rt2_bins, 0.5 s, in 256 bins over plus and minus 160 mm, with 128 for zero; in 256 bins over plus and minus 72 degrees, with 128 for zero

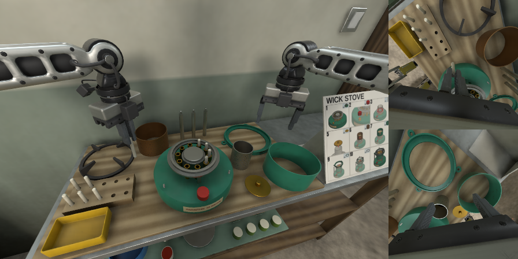R 502 -356 183, 0 0 -100, -59 -81 0, 90. L 477 112 194, 0 0 -100, 80 -60 0, 9. Base. Camera 127 -15 452, 81 -14 -58, -17 -99 0

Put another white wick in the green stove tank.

0 128 128 128 128 128 128 46 145 36 141 128 128 128 241 128 128 128
